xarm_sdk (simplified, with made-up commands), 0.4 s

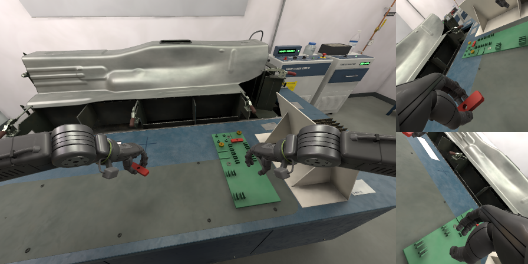R 428 -180 937, 0 0 -100, 86 50 0, 28, tips 12 19 104, 20 59 105, 5 59 105, -8 34 56, -18 33 50. L 427 189 937, -1 0 -100, -86 50 0, 15, tips 13 -25 104, 20 -53 105, 6 -52 105, -8 -35 48, -18 -34 43. Base. Head 0 40. Camera 140 2 1329, 76 0 -65, 0 -100 0
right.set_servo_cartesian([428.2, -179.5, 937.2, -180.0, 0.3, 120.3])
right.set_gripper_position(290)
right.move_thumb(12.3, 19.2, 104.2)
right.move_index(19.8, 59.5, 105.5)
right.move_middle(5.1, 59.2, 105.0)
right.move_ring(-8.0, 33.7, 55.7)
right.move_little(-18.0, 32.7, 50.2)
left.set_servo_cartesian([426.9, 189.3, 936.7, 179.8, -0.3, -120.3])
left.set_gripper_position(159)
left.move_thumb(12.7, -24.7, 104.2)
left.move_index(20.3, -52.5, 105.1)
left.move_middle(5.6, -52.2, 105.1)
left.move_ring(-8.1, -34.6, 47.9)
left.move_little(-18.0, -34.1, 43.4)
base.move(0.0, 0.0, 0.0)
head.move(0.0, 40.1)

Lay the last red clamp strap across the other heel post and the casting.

right.set_servo_cartesian([427.4, -180.2, 937.5, -180.1, 0.2, 120.2])
right.set_gripper_position(295)
right.move_thumb(12.4, 19.0, 104.2)
right.move_index(20.3, 60.0, 105.2)
right.move_middle(5.1, 59.4, 104.9)
right.move_ring(-8.1, 33.5, 54.9)
right.move_little(-17.9, 32.7, 50.3)
left.set_servo_cartesian([426.1, 188.6, 937.6, 179.8, -0.2, -120.3])
left.set_gripper_position(3)
left.move_thumb(14.4, -42.1, 98.5)
left.move_index(19.2, -45.3, 102.9)
left.move_middle(4.6, -43.8, 101.2)
left.move_ring(-8.2, -34.2, 48.5)
left.move_little(-17.7, -34.1, 43.4)
base.move(7.2, 10.3, 3.7)
head.move(0.1, 40.1)
